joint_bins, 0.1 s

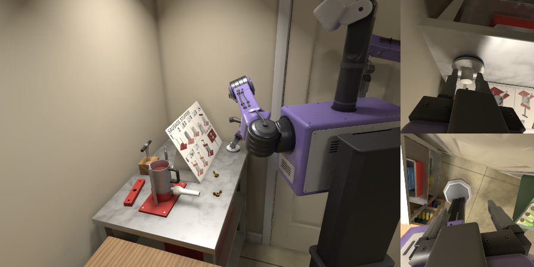R joints 155 66 68 129 1 -130 111, 300 -221 378, 0 0 -100, 0 -100 0, 94. L joints 111 -1 24 73 -54 -63 -44, 624 190 41, 26 43 -87, -86 51 0, 43. Torso joints 786. Base. Camera -592 515 722, 90 -10 -43, -14 -99 -6

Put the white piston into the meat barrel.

128 128 128 128 128 128 128 255 128 128 128 128 128 128 128 45 128 128 128 128
